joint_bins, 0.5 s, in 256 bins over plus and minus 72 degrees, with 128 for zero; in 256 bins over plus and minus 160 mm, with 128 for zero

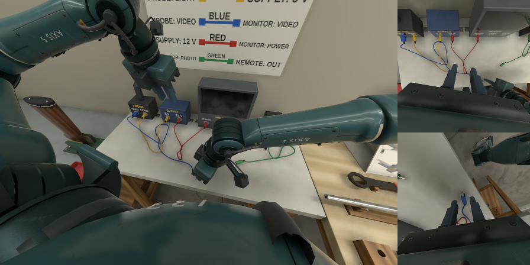R joints 102 0 -107 111 -91 57 27, 292 116 900, 2 25 -97, -99 11 0, 29. L joints 122 72 -92 132 -81 94 -120, 365 267 1095, 35 0 -94, -1 -100 0, 30. Torso joints 369. Base. Head 26 46. Camera 102 36 1298, 62 31 -72, 44 -90 0

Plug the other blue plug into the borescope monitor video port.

126 127 126 127 124 127 131 67 128 128 128 128 128 128 128 69 128 128 128 128 128 128
